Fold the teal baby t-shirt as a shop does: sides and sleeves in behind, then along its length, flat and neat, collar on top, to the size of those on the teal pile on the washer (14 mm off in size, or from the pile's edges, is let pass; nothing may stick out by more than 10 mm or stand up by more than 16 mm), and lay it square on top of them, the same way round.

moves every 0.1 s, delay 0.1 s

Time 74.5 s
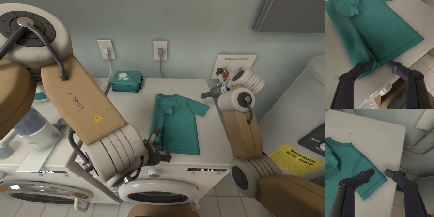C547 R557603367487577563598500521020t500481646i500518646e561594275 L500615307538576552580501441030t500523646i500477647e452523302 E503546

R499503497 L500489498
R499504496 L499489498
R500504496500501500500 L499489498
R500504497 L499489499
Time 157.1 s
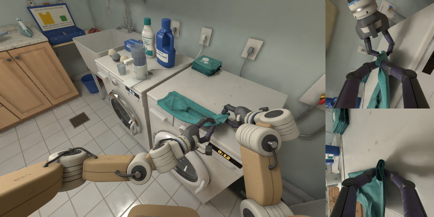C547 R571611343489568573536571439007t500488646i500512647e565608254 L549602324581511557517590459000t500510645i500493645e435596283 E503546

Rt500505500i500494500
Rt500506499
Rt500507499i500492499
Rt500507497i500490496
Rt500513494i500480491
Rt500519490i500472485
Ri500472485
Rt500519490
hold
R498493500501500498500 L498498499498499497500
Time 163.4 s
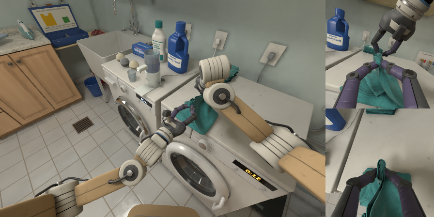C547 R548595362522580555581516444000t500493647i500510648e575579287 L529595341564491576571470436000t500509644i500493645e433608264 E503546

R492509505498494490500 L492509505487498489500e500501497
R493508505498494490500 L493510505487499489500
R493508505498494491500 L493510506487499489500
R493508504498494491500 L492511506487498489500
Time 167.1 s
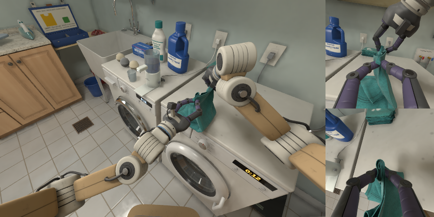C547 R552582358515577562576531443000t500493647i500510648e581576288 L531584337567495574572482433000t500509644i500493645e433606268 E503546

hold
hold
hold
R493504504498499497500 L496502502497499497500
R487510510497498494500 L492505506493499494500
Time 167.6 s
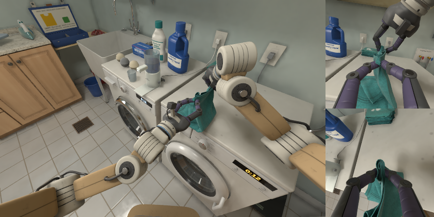C547 R552582358515577562576531443000t500493647i500510648e580576288 L531584337567495574572481433000t500509644i500493645e433606268 E503546

R485513512496497492500 L489508508492499492500
R486512511496497492500 L489509508492499491500
R487511509496497492500 L490509507492499491500
R489511508496497492500 L492508506491499491500
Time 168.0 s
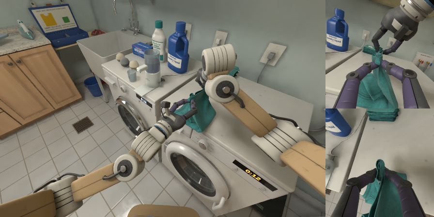C547 R547588363522579557581518444000t500493647i500510648e572575290 L527588341565496576570465438000t500509644i500493645e431607266 E503546

R491511507498496492500 L492508506491499492500
R491511506498495492500 L492509506492499492500e495500501
R492511504498495493500 L492510506492499492500e495500501
R493511504498494493500 L492511506491499492500
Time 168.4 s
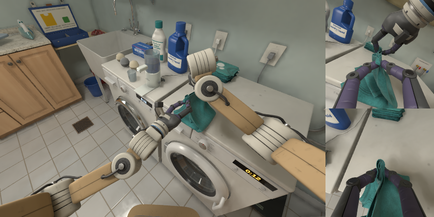C547 R543593367528579555585506448000t500493647i500510648e566574290 L524592344564498577566450444000t500509644i500493645e430608265 E503546

R494510504499494493500 L493511505491499492500
R494510504499494493500 L494511505491499492500
R494510503498494492500 L494511505491498492500
R495509502498494492500 L494510505491498493500
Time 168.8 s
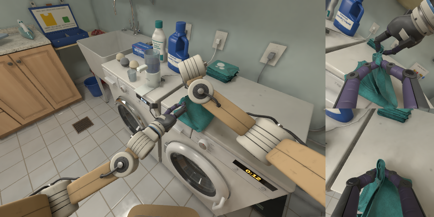C547 R540598369532577555589495455000t500493647i500510648e563574290 L521597347563501578560436452000t500509644i500493645e429608263 E503546

R496509502499495493500 L494512504491499493500
R496510502498495493500 L494512504490499492500
R496510502498494493500 L495512503491498492500
R496509502498493493500 L496512503491498492500
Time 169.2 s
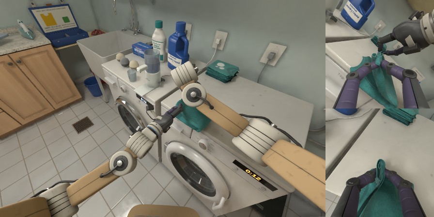C547 R539602370535576555591485462000t500493647i500510648e561574289 L519602349562504579554425462000t500509644i500493645e429609262 E503546

R497509501498493494500 L497513502491499493500e508504491
R497509501497493494500 L497512503491499493500e512504487
R497509501498493494500 L497513502491499492500e513504487
R498509500498494494500 L497512502491499493500e512503489
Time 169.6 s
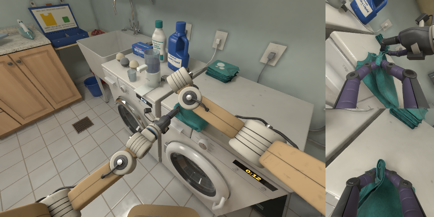C547 R537607371537574556592475471000t500493647i500510648e559575289 L517608350561508579546415473000t500509644i500493645e432611258 E503546

R499506500499496496500 L498508500494499495500e508502494
R500501499
L500499499
hold
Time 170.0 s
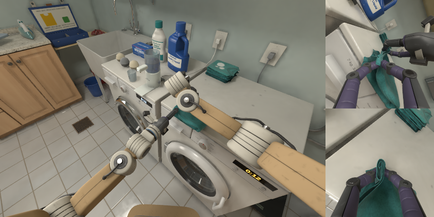C547 R537609372538573556592469477000t500493647i500510648e558576288 L517612351560511579540410482000t500509644i500493645e435611254 E503546

hold
hold
R501501499 L500500499498500499500
R501503499 L500503499495499497500e507500496
R500504499 L500504499494499497500
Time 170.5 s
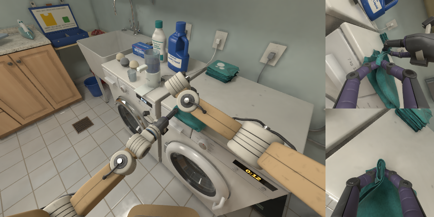C547 R537610372538573556592469477000t500493647i500510648e558576288 L516613351560512579538409485000t500509644i500493645e436612254 E503546

R500503499 L500504499494499497500e510501494
R500502499 L499502499t500494497i500511495e509501495
Lt500503500i500497499e508500496
L500497499t500510502i500488502
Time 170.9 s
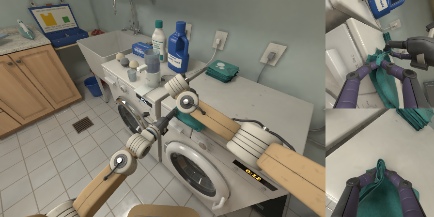C547 R537612372538573557592469477000t500493647i500510648e557576288 L516614351560515579536407490001t500510644i500493645e440612251 E503546

Lt500511502i500486502e507499497
L500497499
L500497498t500503500i500495501e508500497
L500497499i500499500e508500497
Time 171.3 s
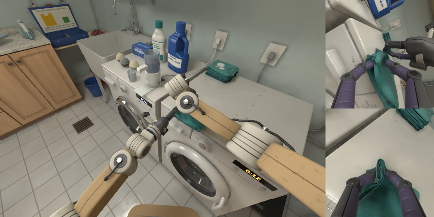C547 R537612372538573557592469477000t500493647i500510648e557576288 L516614351560515579536407490024t500521646i500480647e442612249 E503546

L500497499e507500497
L498498496
L495498493
L492499490
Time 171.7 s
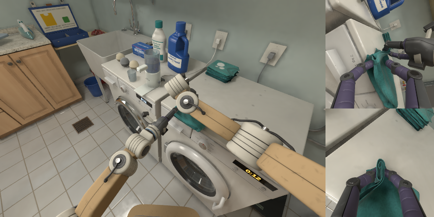C547 R537612372538573557592469477000t500493647i500510648e557576288 L515613350560515579536407490024t500521646i500480646e443612247 E503546

Rt500518491 L490499487
Rt500510494i500482490 L488499485
R498498499t500495498i500499496 L487498483
R497499499t500485499i500512498 L486497482
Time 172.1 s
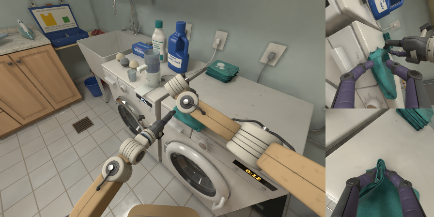C547 R536612372538573556592469477002t500491646i500509647e557576288 L510613344560515579536407490024t500521646i500480646e439614241 E503546

R497499499t500484500i500515499 L485495482
R498499500i500514501 L487495483
R498498500t500496500i500506500 L489495485
R497498499i500501500 L492496489
